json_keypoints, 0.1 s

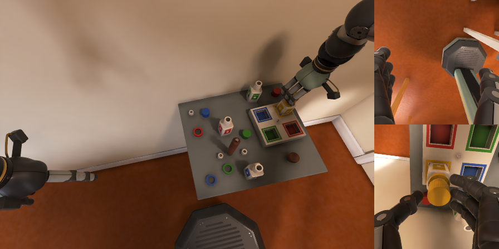R 569 -366 143, 1 1 -100, -18 98 1, 40, tips 0 -29 145, 23 27 147, 0 28 147, -23 28 146. L 411 380 278, 0 0 -100, 0 -100 0, 126, tips 0 76 145, 23 -74 147, 0 -74 147, -23 -74 147. Base. Camera 295 65 707, 41 -4 -91, -22 -97 -6
{"right": {"points": [568.4, -367.3, 263.3, 574.4, -395.4, 143.0, 563.7, -336.3, 143.6], "thumb": [0.0, -29.4, 144.8], "index": [23.0, 27.5, 146.7], "middle": [0.0, 28.3, 146.8], "ring": [-23.0, 27.7, 146.4]}, "left": {"points": [411.4, 380.1, 397.6, 411.2, 306.9, 277.7, 411.2, 453.0, 277.6], "thumb": [0.0, 75.7, 144.9], "index": [23.0, -74.1, 146.5], "middle": [0.0, -74.1, 146.5], "ring": [-23.0, -74.1, 146.5]}, "base": [0.0, 0.0, 0.000]}

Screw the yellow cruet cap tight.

{"right": {"points": [569.4, -366.5, 263.3, 588.5, -389.2, 143.2, 552.0, -341.3, 143.4], "thumb": [0.0, -30.2, 144.7], "index": [23.0, 27.3, 146.8], "middle": [0.0, 28.0, 146.0], "ring": [-23.0, 27.6, 146.5]}, "left": {"points": [411.5, 379.8, 397.6, 411.2, 306.6, 277.7, 411.2, 452.7, 277.6]}, "base": [0.0, -0.1, 0.000]}
